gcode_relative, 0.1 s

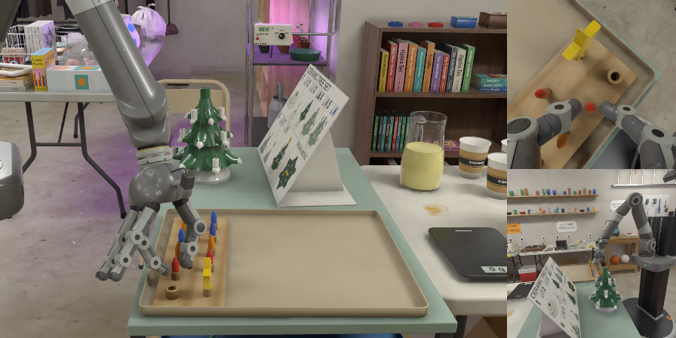R 403 -303 44, 6 -39 -92, -95 -29 6, 22, tips 0 -25 175, 30 123 158, 0 21 177, -30 120 161. Base. Camera 193 -1164 555, 36 86 -36, 93 -38 2

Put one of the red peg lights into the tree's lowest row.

G91 G1 X0.0 Y0.0 Z0.0 A0.0 B0.0 C0.0 S25.2
M100 (thumb) 0.0 -1.2 1.1
M100 (index) 0.0 1.5 -2.1
M100 (middle) 0.0 3.3 0.9
